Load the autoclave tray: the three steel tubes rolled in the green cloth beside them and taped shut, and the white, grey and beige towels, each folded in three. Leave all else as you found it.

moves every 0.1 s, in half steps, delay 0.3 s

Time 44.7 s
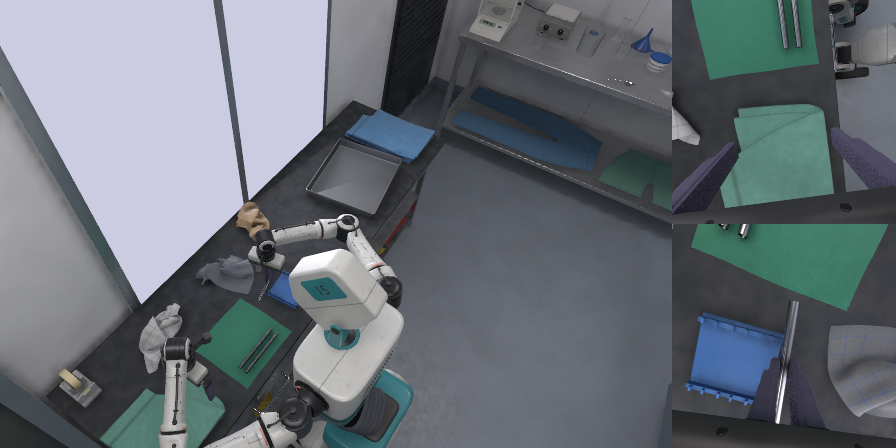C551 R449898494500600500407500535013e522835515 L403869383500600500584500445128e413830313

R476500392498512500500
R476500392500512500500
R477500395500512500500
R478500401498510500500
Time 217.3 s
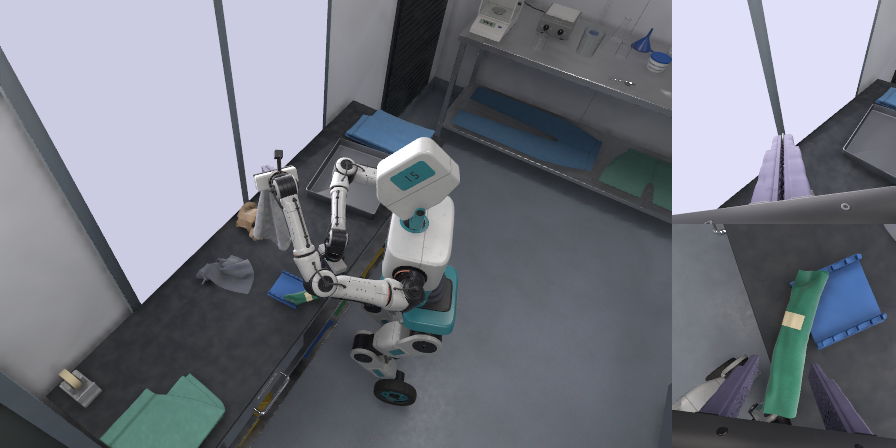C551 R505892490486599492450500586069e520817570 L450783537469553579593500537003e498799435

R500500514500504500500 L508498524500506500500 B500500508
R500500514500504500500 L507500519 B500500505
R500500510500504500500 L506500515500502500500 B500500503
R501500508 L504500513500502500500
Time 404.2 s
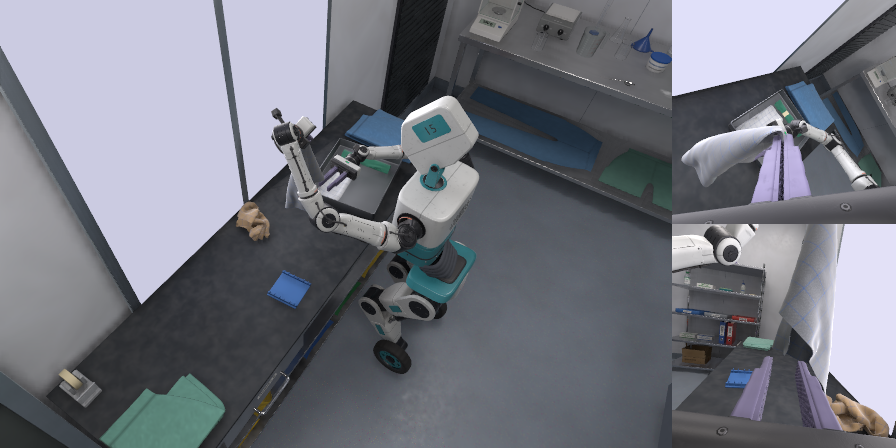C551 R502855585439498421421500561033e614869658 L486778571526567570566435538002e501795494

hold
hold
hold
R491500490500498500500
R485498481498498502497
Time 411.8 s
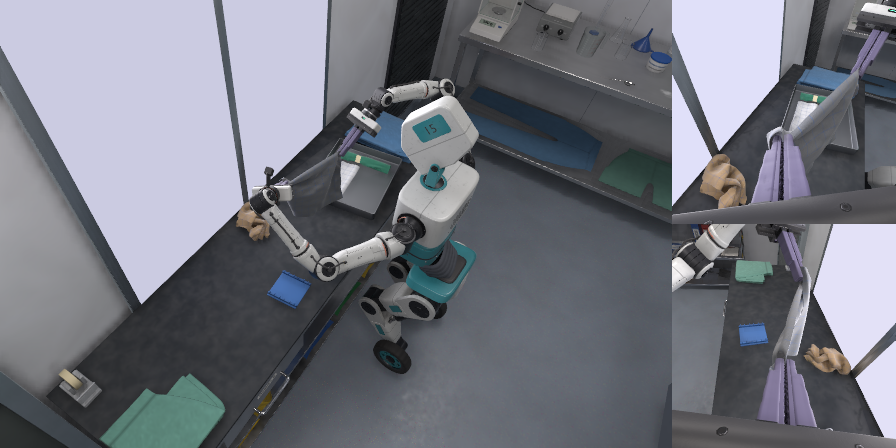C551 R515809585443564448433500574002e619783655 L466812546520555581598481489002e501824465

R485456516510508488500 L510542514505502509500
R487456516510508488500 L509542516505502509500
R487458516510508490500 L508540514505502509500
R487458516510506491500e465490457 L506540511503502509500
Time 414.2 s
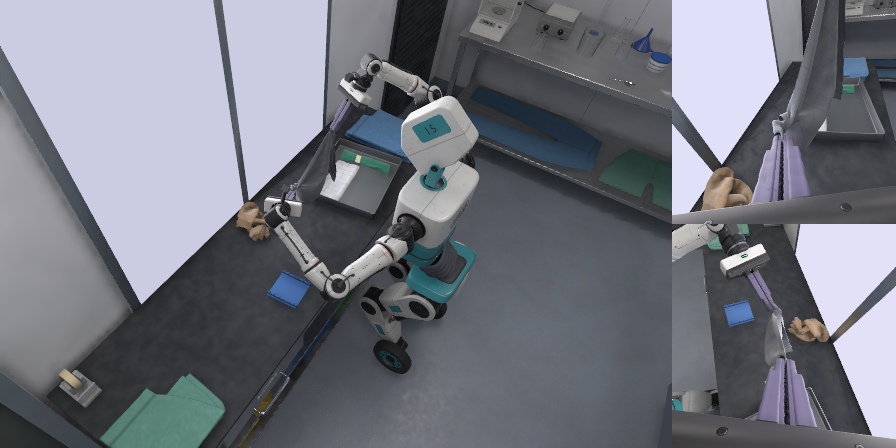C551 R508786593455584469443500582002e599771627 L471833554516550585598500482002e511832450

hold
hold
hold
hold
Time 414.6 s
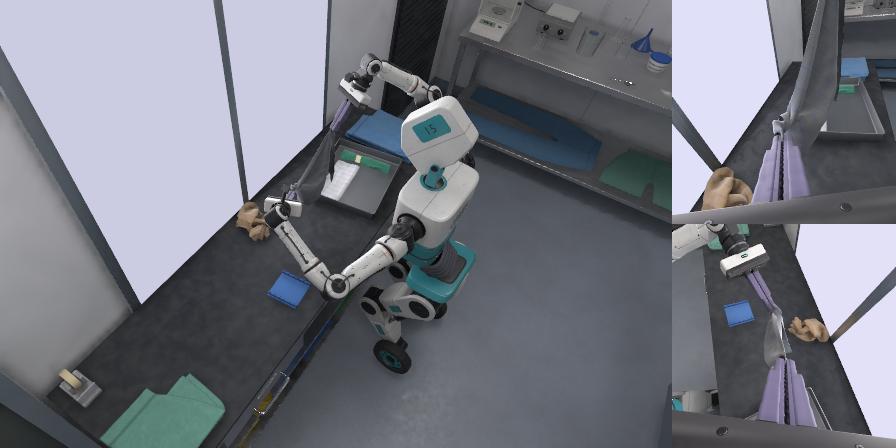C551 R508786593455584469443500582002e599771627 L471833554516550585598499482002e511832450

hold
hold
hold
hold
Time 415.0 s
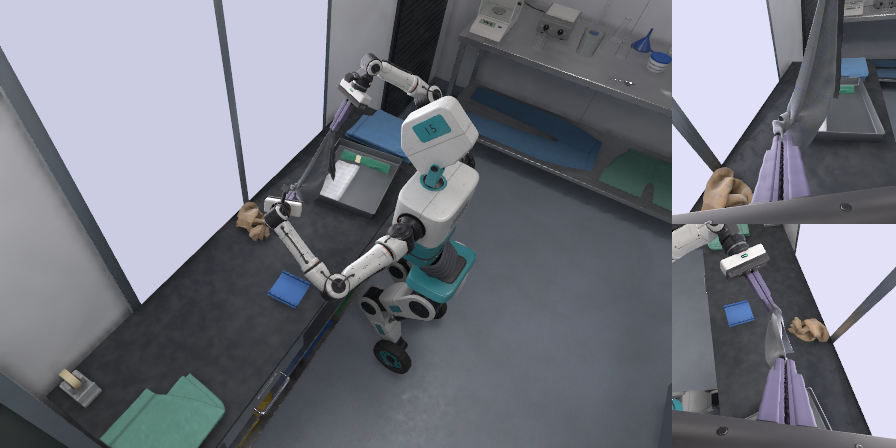C551 R508786593455584469443500582002e599771627 L471833554516550585598499482002e511832450

hold
hold
hold
hold
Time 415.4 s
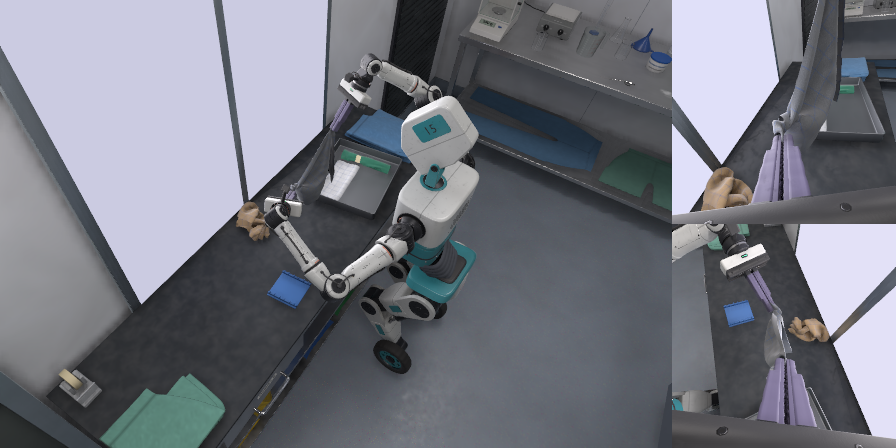C551 R508786593455584469443500582002e599771627 L471833554516550585598499482002e511832450

hold
hold
hold
hold
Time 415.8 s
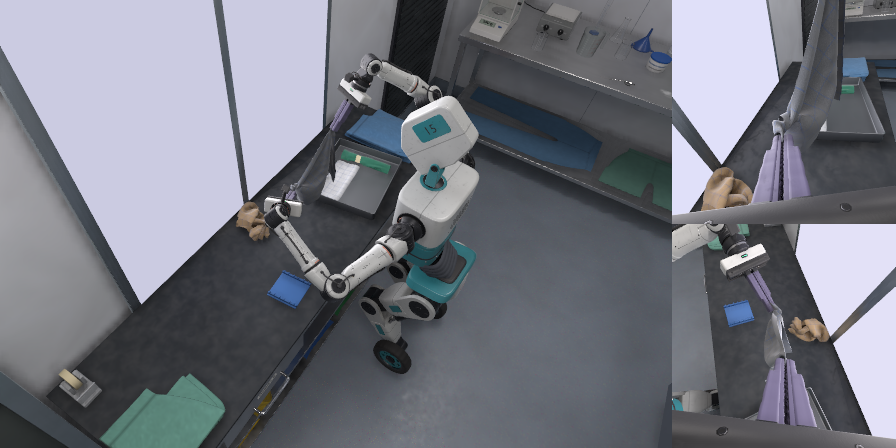C551 R508786593455584469443500582002e599771627 L471833554516550585598499482002e511832450

hold
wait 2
L504508511502498500500
L508516524502496500500
L509522532502496500500
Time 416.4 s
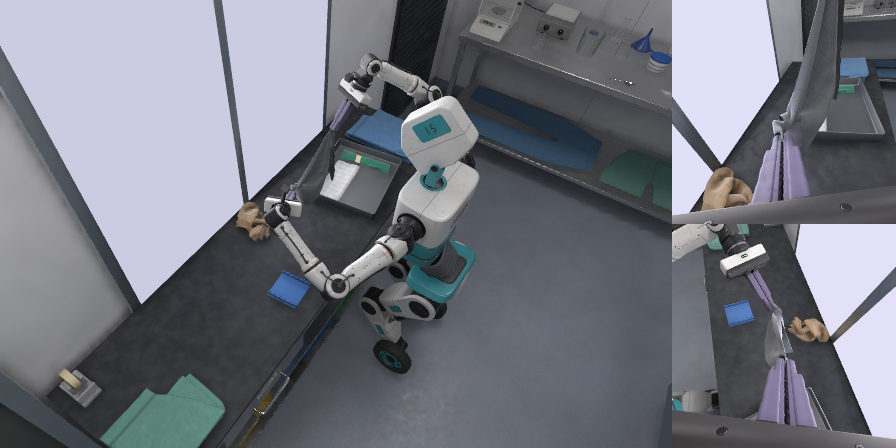C551 R508786593455584469443500582002e599771627 L471833554516550585598499482002e511832450

L510526538504496501500
L511530544504494499500
L512532547504492499500
L514534547504494501500
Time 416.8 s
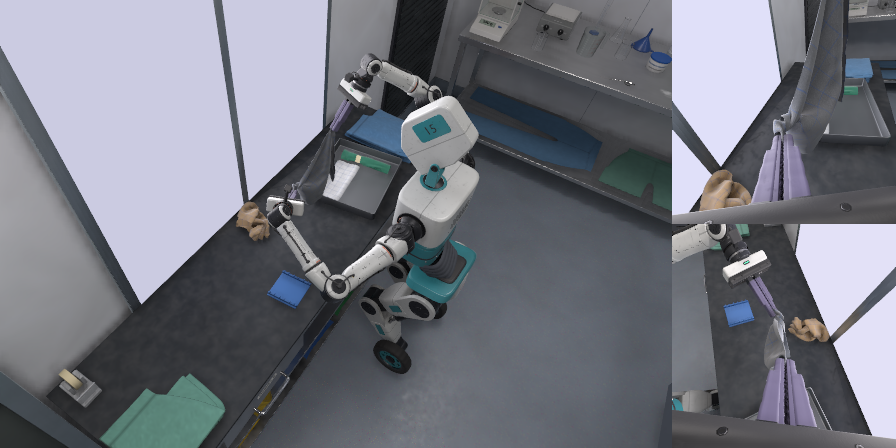C551 R508786593455584469443500582002e599771627 L473836558514549586599500484002e511832450

L514534547504494501500e495506507
L513532545502494498500e492506511
L511528542502494498500e492506511
L510526536502494500500
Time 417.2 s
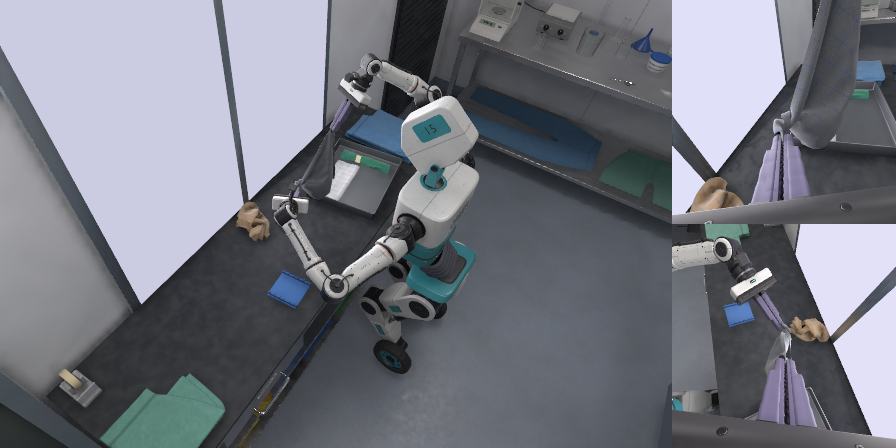C551 R508786593455584469443500582002e599771627 L475843569510546588599500489002e510834451

L507520530502494500500
L506516521502496500500
L504510515502498500514
L501506506500500500508
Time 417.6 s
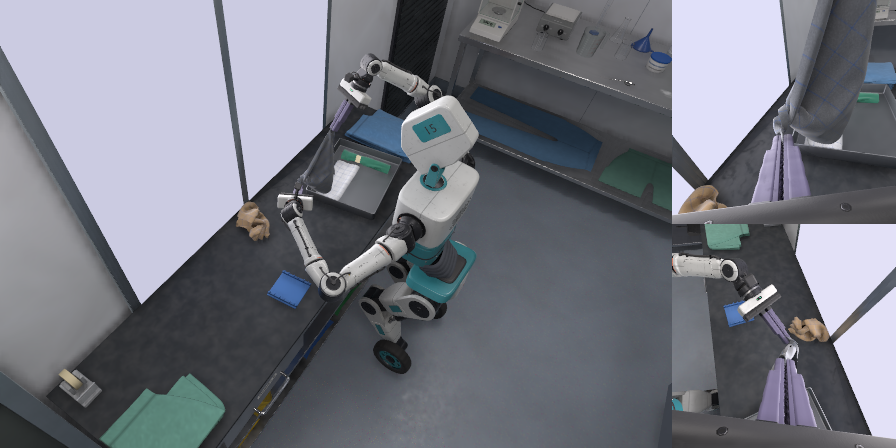C551 R508786593455584469443500582002e599771628 L478850578507544589600500493002e508836453

hold
hold
L500498500500500500509
hold
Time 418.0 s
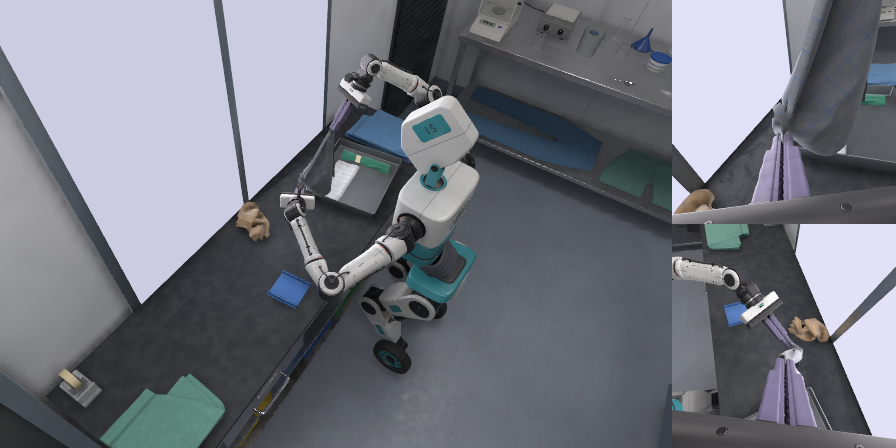C551 R508786593455584469444500583002e599771628 L478852581505543590600500494002e508837455

hold
hold
L500500500500500500509
hold
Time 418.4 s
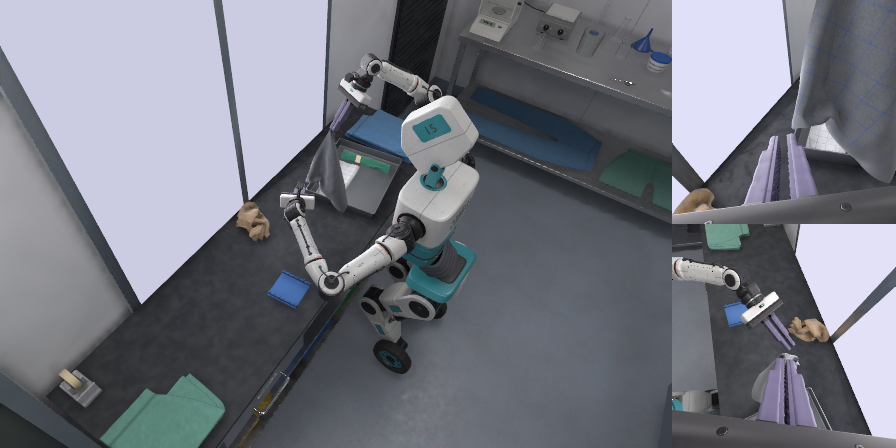C551 R508786593455584469443500582002e599771628 L478852581505544590600499494019e508837455

hold
L499498496
L496496489502500500500
L492492478502502500500
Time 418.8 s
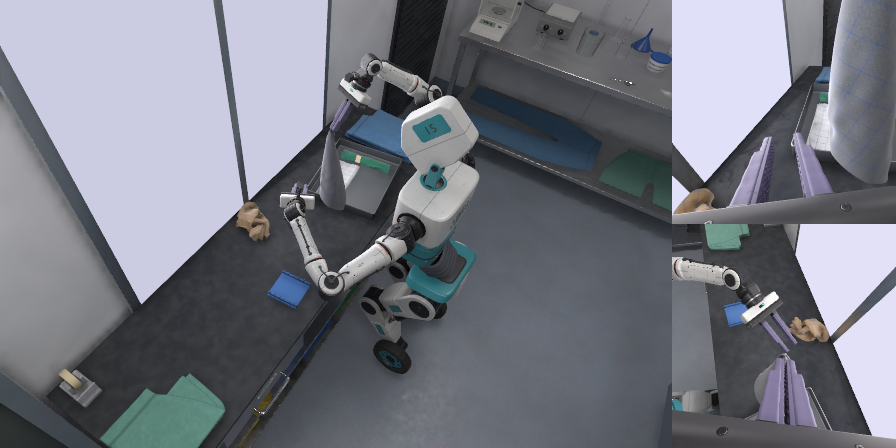C551 R508786593455584469443500582002e599771628 L478852581505544590600499494028e508837455

L489490472502502500500
R500500500500502500500 L488490465502502500500
R500500502498504500500 L487488459504504501500
R497500504496508497500 L487486457504504499500
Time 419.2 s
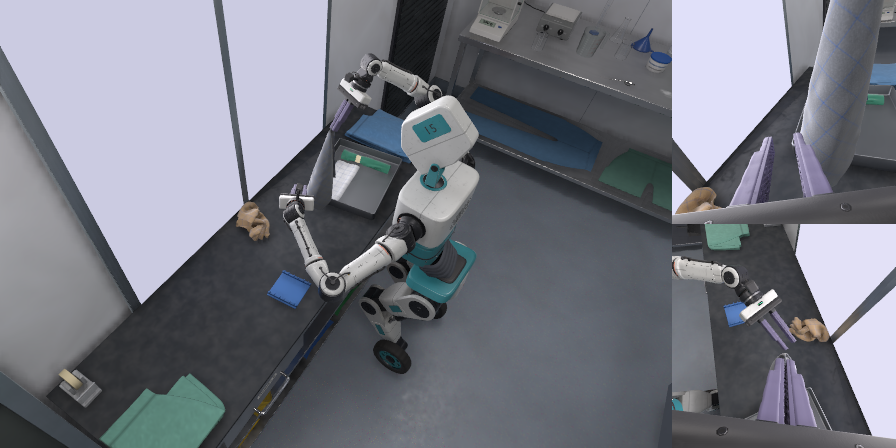C551 R508786593455584469443500582002e599771628 L478851579506543590600500494028e509836453

R497500504494512497500 L489488460504504499500
R497502504494518497500 L490488462504504499500
R499500508492520497500 L494490466504504499500
R497500508490522496500 L496492473504504501500
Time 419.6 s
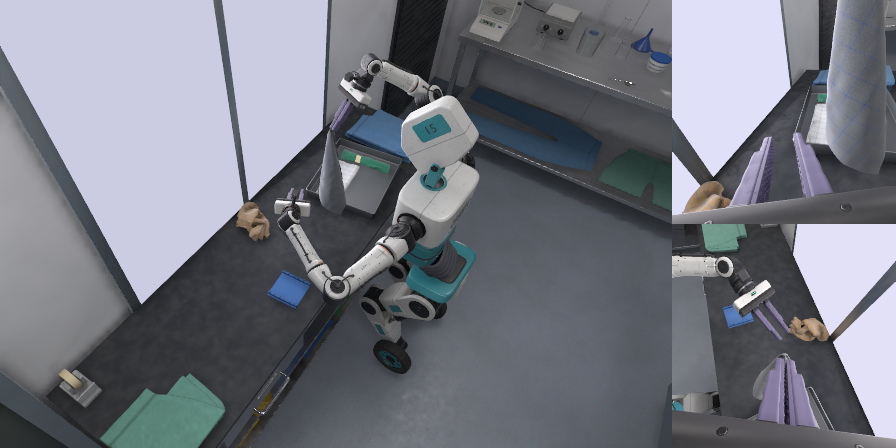C551 R508786593454584469446501584002e600771628 L475848570508541591600500492028e512834448

R495500507489526496500 L501494480502504500500
R496500510489530496500 L506496487502504498500
R496500510489530496500 L510500491502504498500
R496500510487532494500 L511502494502504500500
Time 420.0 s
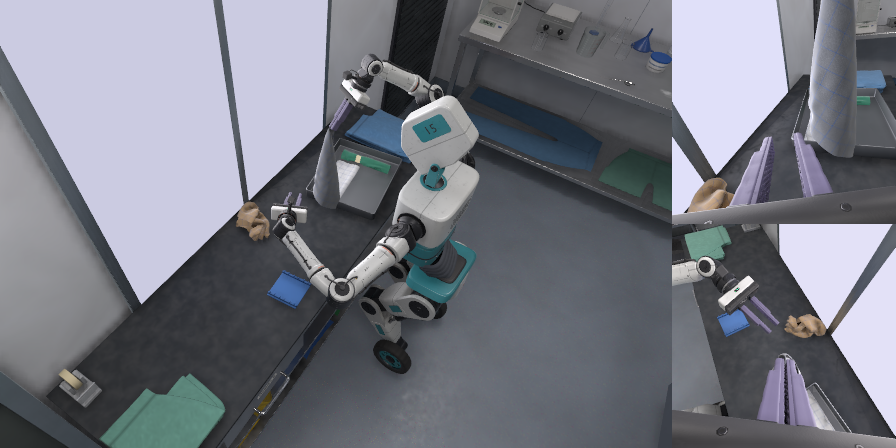C551 R507786594452583471459508591002e601771628 L473846563510538592599500489028e516832445

R494500511487534494500e508492489 L513500494504504501500
R494500511487534494500e510490490 L513500494
R496500510487534496500e509492493 L515500492502504498500
R496502511487534494500e505496497 L515500492502504498500
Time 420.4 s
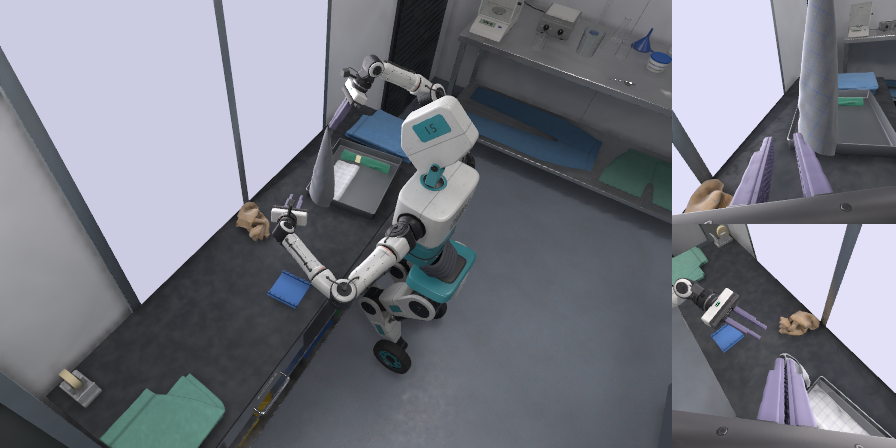C551 R506786596449583475482518597002e602770629 L475846561513536592599500486028e517831444

R496502511487534494500e498502500 L515500494504504499500
R496502511487534494500 L513498494504504499500
R496502510487534496500 L513500494502504498500
R496500510489532496500 L515502494502504500500
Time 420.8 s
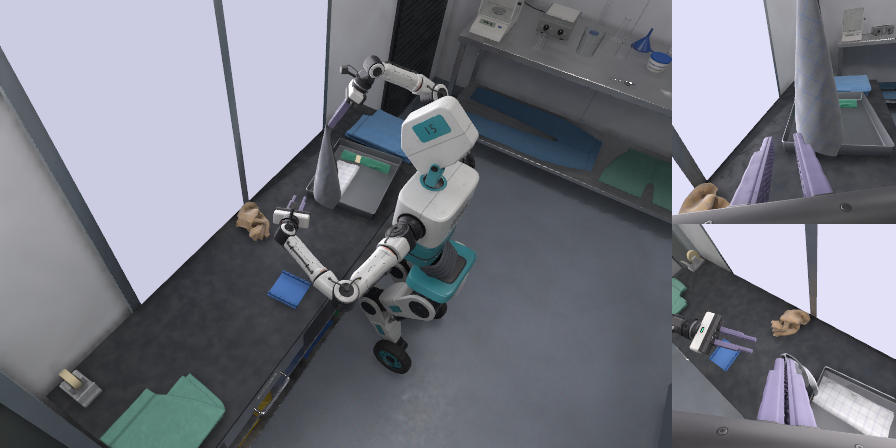C551 R505786599447583480508528596002e604768627 L479846559516534593599500483028e519830442

R498500510489530494500 L515502494502504500500
R496500510489526496500 L511500494502504500500
R497502508490524496500 L511500496502502498500
R499502508492522497500 L511500496502502498500
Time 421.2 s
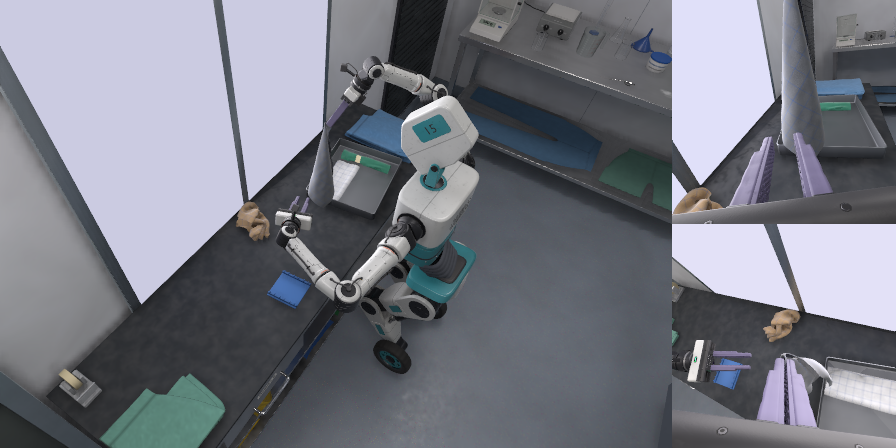C551 R504787601446583486533536587002e604768626 L482846558519531593598500481028e520828440

R499500506492520497500 L509500495502502500500
R499500504494516497500 L507500497502502500500
R499500504494510497500 L504500499
R498500502496506499500 L502500498
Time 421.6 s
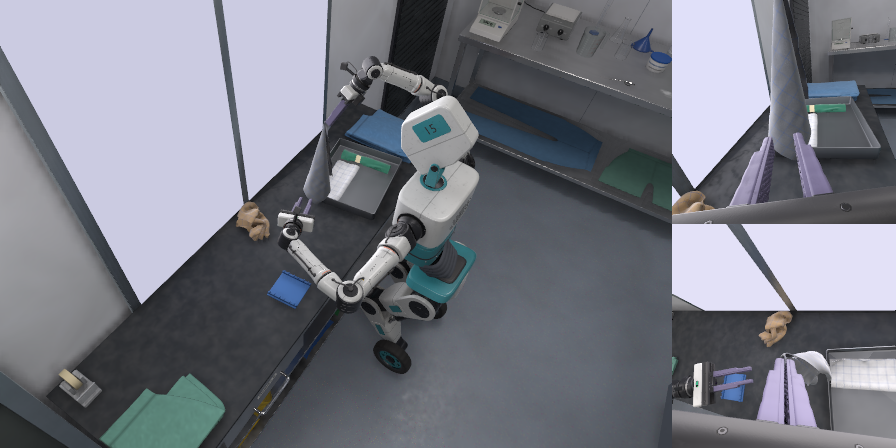C551 R504787603447584490549541577002e603767624 L484846557521530593598499479028e522827439

hold
hold
hold
hold
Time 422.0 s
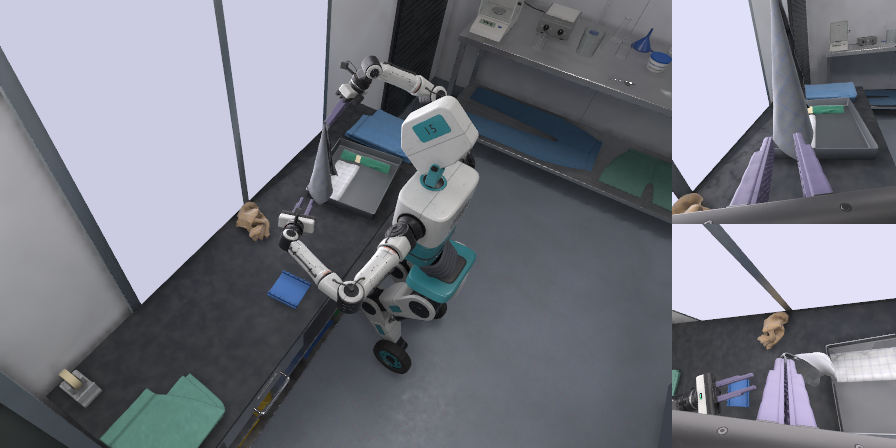C551 R503787604448585491557543570002e602767623 L485846557521529593598500478028e523827439

hold
hold
hold
hold
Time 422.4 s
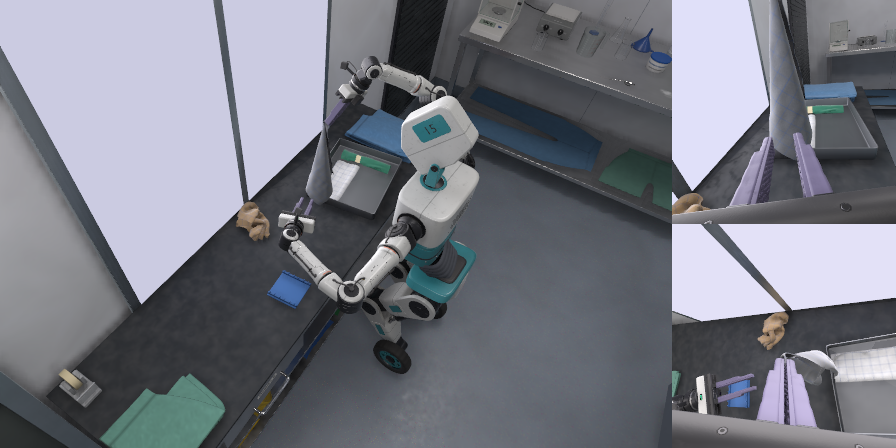C551 R503787603447585491557543570002e602767623 L485846556521529593598500478028e523827439

hold
hold
hold
hold
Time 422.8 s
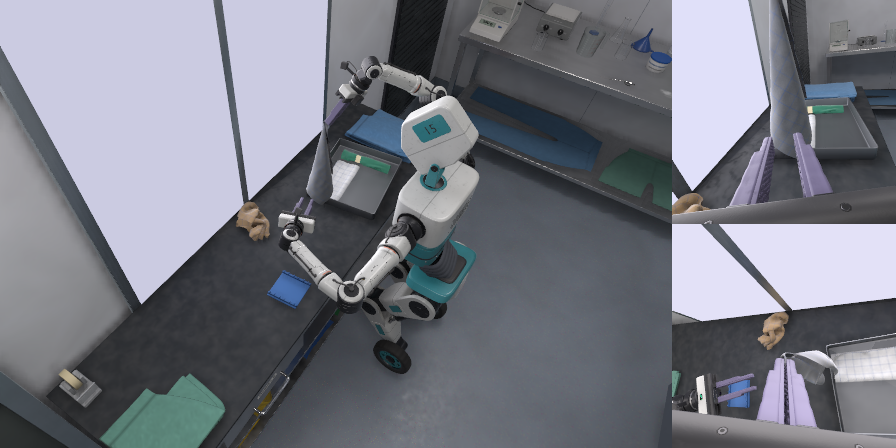C551 R503787603447585491557543570002e602767623 L485846556521529593598500478028e523827439

hold
hold
hold
hold
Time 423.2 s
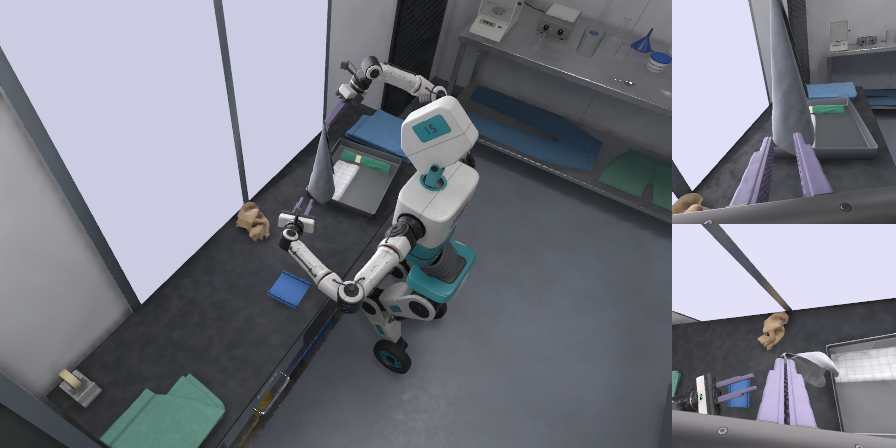C551 R503787603447585491557543570002e602767623 L485846556521529593598500478028e523827439

hold
hold
hold
hold
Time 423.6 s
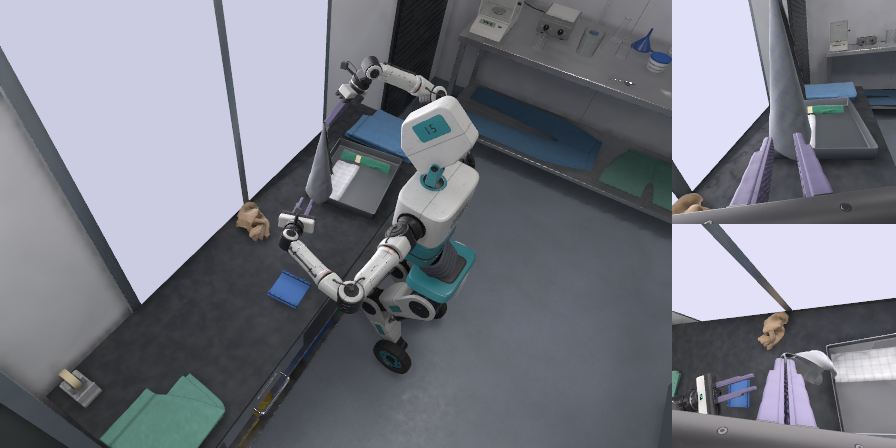C551 R503787603447585491557543570002e602767623 L485846556521529593597500478028e523827439

hold
hold
hold
hold
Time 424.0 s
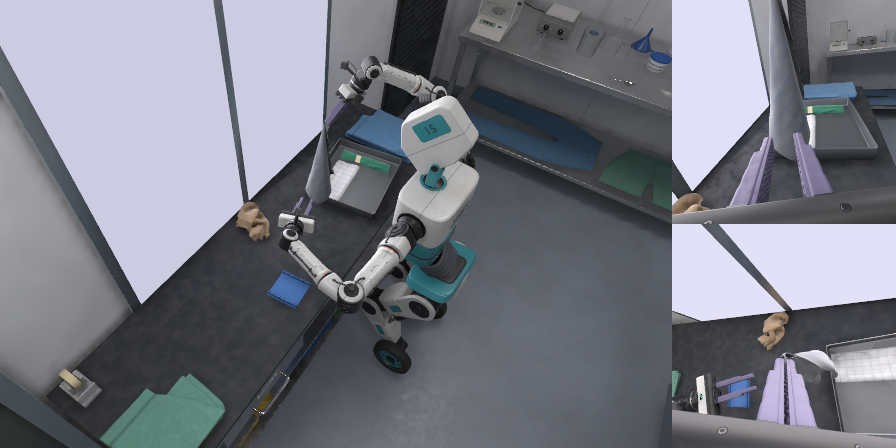C551 R503787603447585491557543570002e602767623 L485846556521529593598500478028e523827439

hold
hold
hold
hold
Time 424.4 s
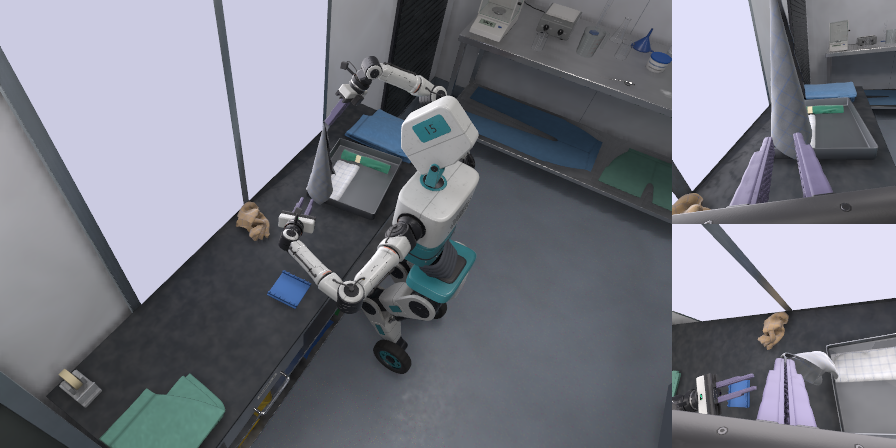C551 R503787603447585491557543570002e602767623 L485846556521529593598500478028e523827439

hold
hold
hold
hold
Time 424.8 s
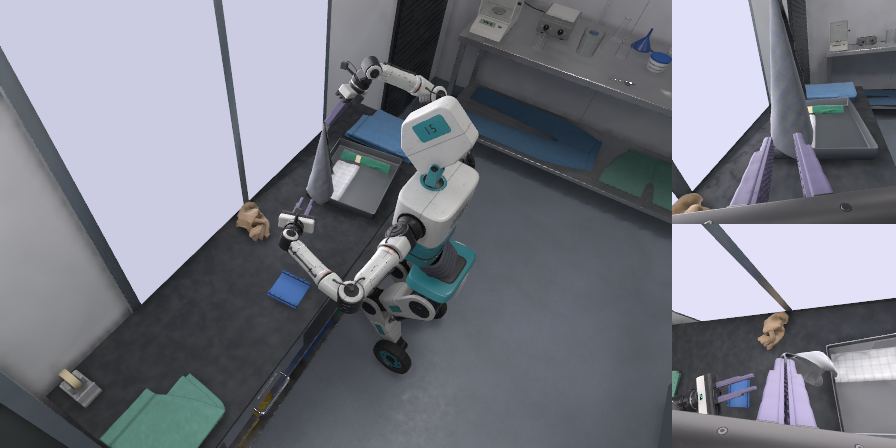C551 R503787603447585491557543570002e602767623 L485846556521529593598500478028e523827439

hold
hold
hold
hold
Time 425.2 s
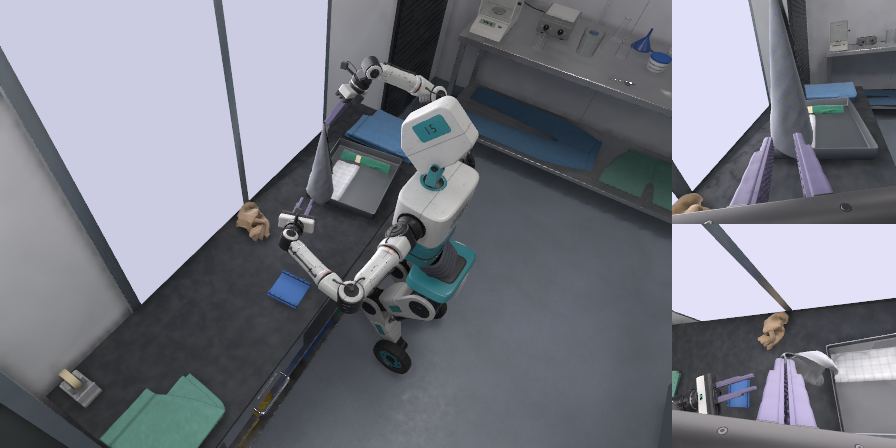C551 R503787603447585491557543570002e602767623 L485846556521529593598500478028e523827439

hold
hold
hold
hold
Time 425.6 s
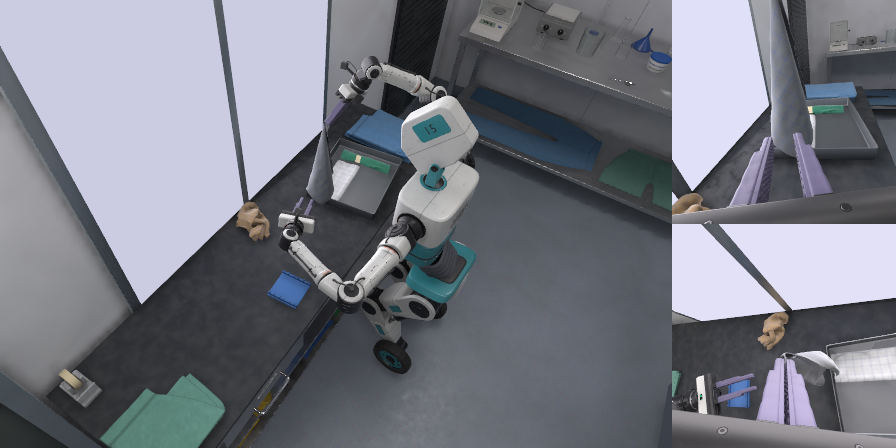C551 R503787603447585491557543570002e602767623 L485846556521529593598500478028e523827439

hold
hold
hold
hold
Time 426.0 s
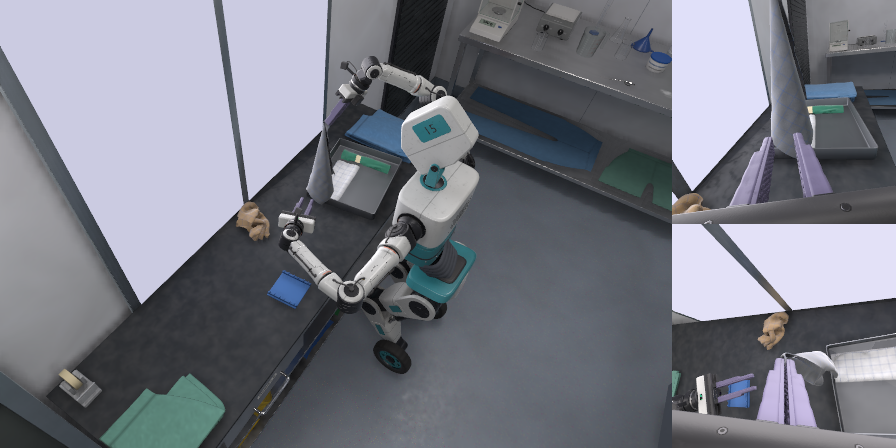C551 R503787603447585491557543570002e602767623 L485846556521529593598500478028e523827439

hold
hold
hold
hold
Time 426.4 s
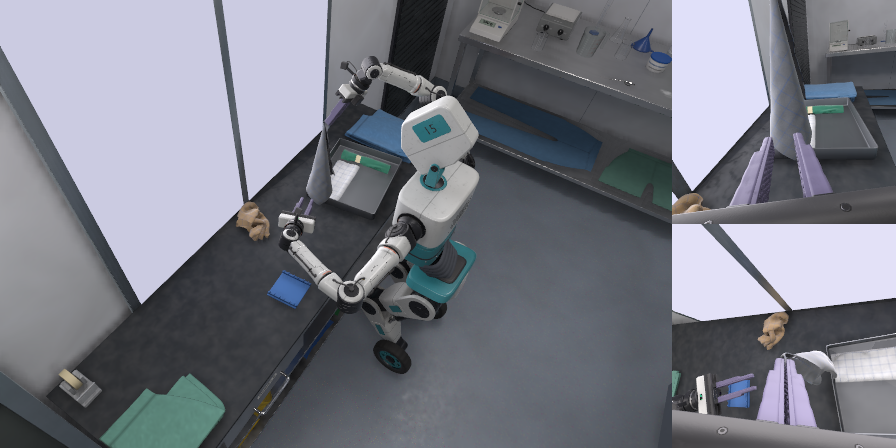C551 R503787603447585491557543570002e602767623 L485846556521529593598500478028e523827439

hold
hold
hold
hold
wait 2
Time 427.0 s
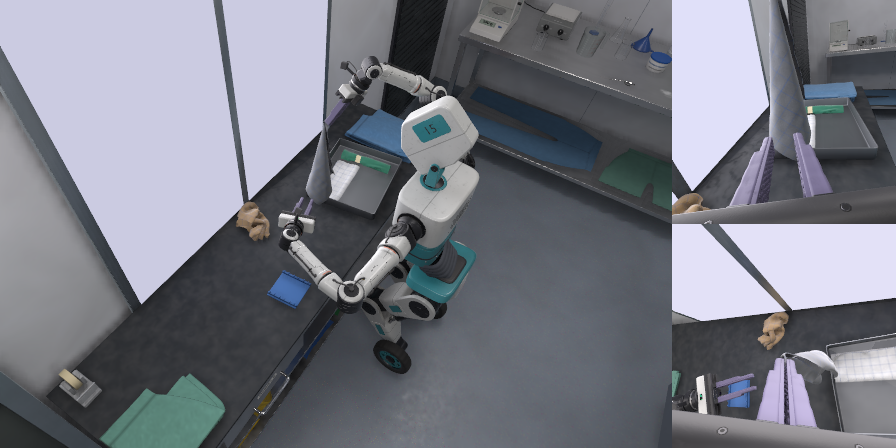C551 R503787603447585491557543570002e602767623 L485846556521529593598500478028e523827439

hold
hold
hold
hold
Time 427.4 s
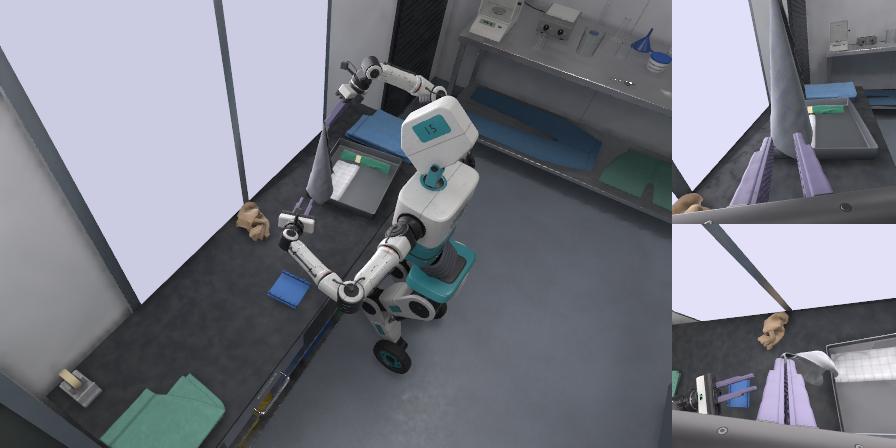C551 R503787603447585491557543570002e602767623 L485846556521529593598500478028e523827439

hold
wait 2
R500500500500504500500 L507500505
R500500502500506500500 L512500510502498500500
R500500502500508500500 L516500515502496500500
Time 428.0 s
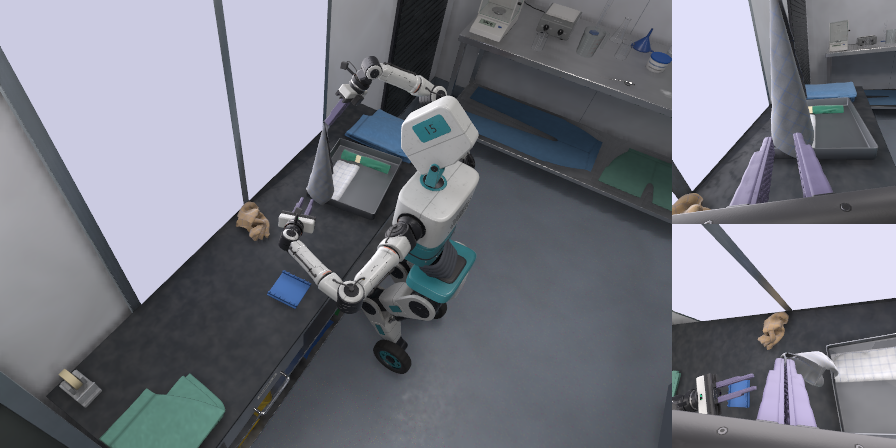C551 R503787603447585491557543570002e602767623 L485846556521529593598500478028e523827439

R498500502500510500500 L517500517502494498497
R498500502500512500500 L519500519504494499497
R498500502500512500500 L521500520504492501500
R498500502500514500500 L523500520504492501500
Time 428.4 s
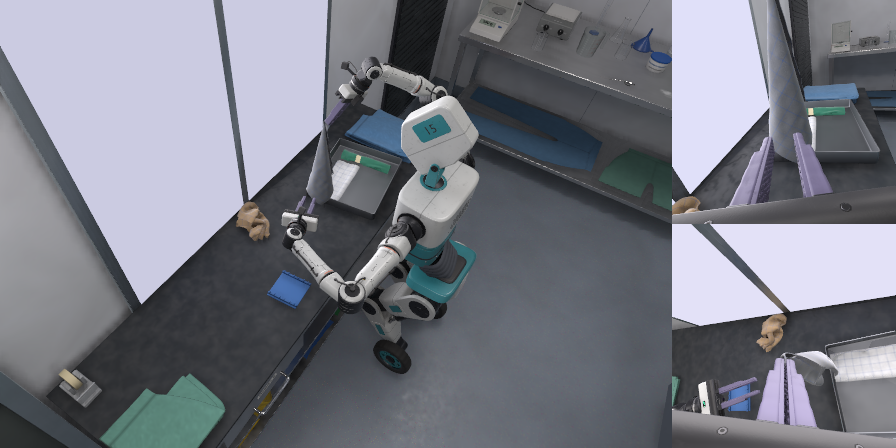C551 R503787604447585493560543568002e603767623 L488846559520528594598500480028e523826438

R498498502500514500500e503492480 L525500522504494499500
R498498502500514500500 L524500524504492499500
R498500502500514500500 L526500525504492499500
R498500502502514500500 L527498523504492499500
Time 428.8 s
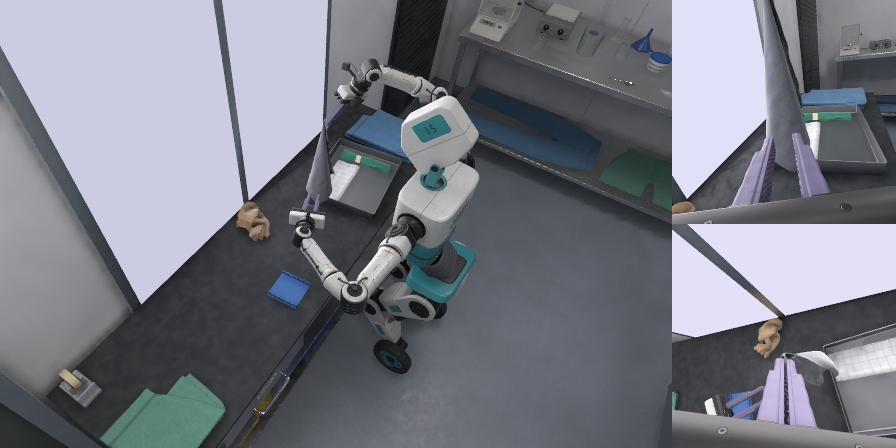C551 R503787604447585498566543561002e602766621 L493846564514525596599500485025e525824437

R498500502502514500500 L525498522504492501497
R498500502500514500500 L525500522504492501500
R498500502500514500500 L525502522504494499500
R500500502500514500500 L523500522504494499500
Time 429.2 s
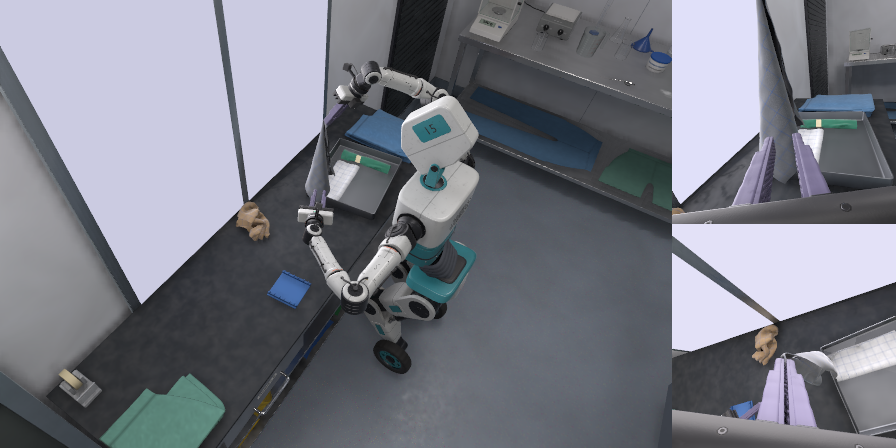C551 R502787604447585505572542555002e603765617 L498846569509522597600500491025e526824437

R498500500500512500500 L519500519504494499496
R498500502500510500500 L518500515502496500500
R500500502500508500500 L516500513502496500500
R500500502500506500500 L512498512502496500500
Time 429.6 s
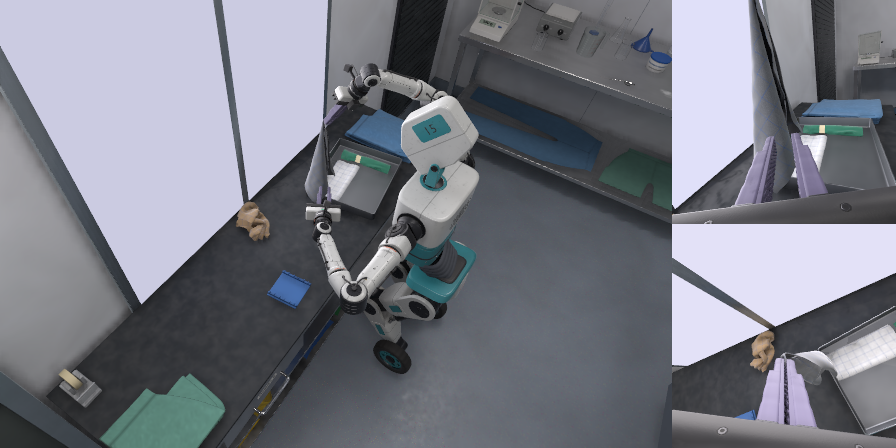C551 R502787605448585510578542547002e602765614 L503846574504519598600500496021e525825437

R500500500500506500500 L510498510
hold
hold
hold
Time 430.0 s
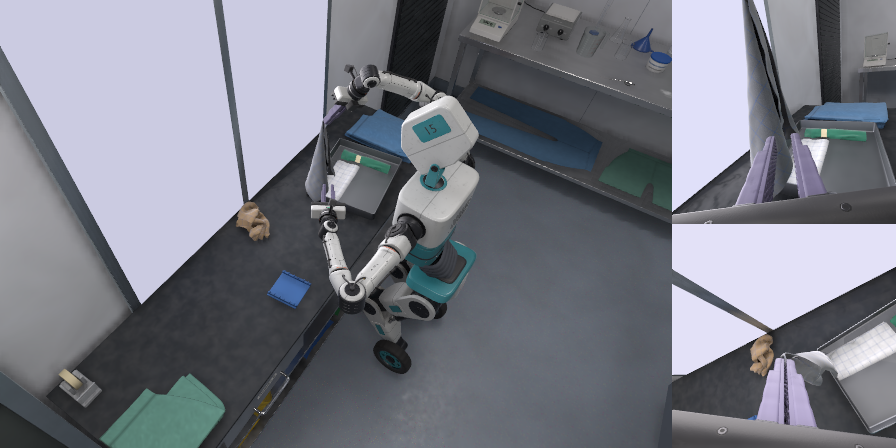C551 R501787605448585513580543542002e601765612 L506846577501517598600500499021e524825438

hold
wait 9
L506504503500498500503
L511510506500498500504
L514512511
